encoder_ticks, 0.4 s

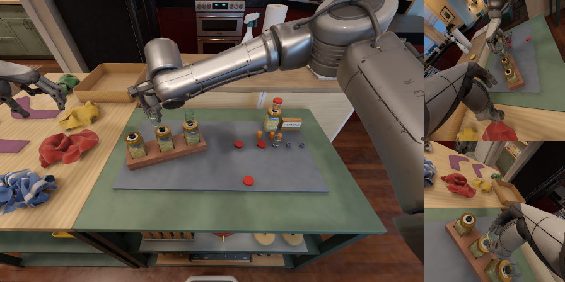R joints 105 25 -92 100 66 -50 69, 606 196 235, 0 0 -100, 73 68 0, 25, tips 15 30 134, 26 70 135, 6 71 135, -11 46 60. L joints 38 96 -22 102 124 -73 -38, 545 481 305, 0 0 -100, -54 84 0, 67, tips 12 -9 134, 25 -93 136, 7 -93 135, -11 -43 71. Torso joints 680. Base. Head 0 46. Camera 136 3 599, 69 0 -72, 0 -100 0
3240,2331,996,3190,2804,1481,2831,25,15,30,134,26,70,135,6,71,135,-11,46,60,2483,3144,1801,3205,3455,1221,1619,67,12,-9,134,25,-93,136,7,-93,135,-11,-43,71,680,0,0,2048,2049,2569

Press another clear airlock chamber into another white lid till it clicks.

3248,2207,1011,3044,2889,1556,2651,10,15,51,128,24,59,132,7,61,132,-11,46,60,2484,3144,1801,3206,3455,1222,1620,68,12,-9,134,25,-94,135,6,-93,135,-11,-44,71,680,0,0,2048,2049,2569
